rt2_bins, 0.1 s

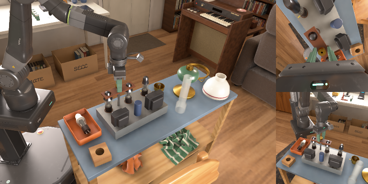R 581 -23 172, 0 0 -100, 30 -96 0, 36. Camera 738 -740 747, -8 77 -64, 99 14 5

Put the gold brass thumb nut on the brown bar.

0 128 128 129 128 128 160 171
